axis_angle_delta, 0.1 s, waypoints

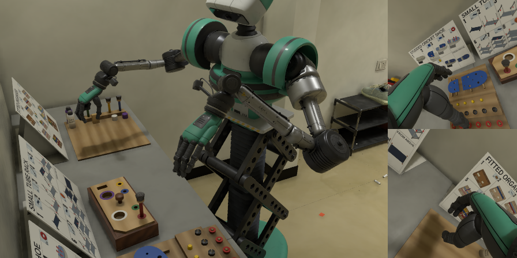R 419 -484 170, 2 1 -100, 99 -16 2, 40, tips 15 19 124, 23 74 126, 7 74 125, -10 40 66, -21 39 60. L 456 229 314, 0 0 -100, -100 0 0, 96, tips 15 12 123, 21 -106 124, 4 -106 125, -13 -107 122, -28 -104 102. Base. Camera 995 864 844, -57 -68 -46, -76 65 -1

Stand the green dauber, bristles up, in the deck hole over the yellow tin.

right position: -1.2 -3.4 -0.3; rotation: -0.04 0.09 -1.00 4.2; gripper: 4.0; thumb: 0.0 0.0 0.0; index: 0.0 0.0 0.0; middle: 0.0 0.0 0.0; ring: 0.0 0.1 0.0; little: 0.0 -0.1 -0.1
left position: 0.0 0.0 0.0
base: 0.0 0.0 0.0
